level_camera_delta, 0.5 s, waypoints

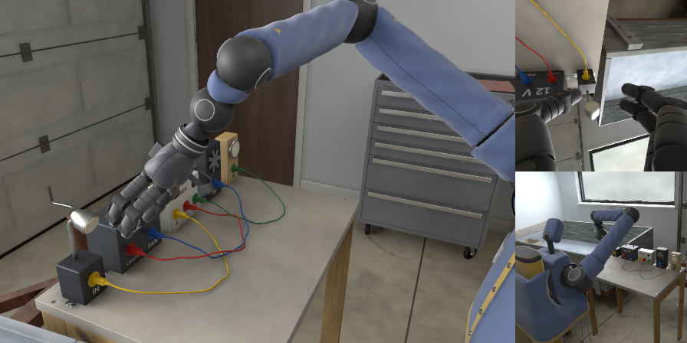R -223 432 715, -57 82 -4, -32 -27 -91, 63, tips 0 -43 170, 15 43 172, -15 43 172. Base. Camera 667, 1 42 91, 100 -2 0

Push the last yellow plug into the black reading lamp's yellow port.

R501490500501500500501t500499500i500500500m500499500 B500501500
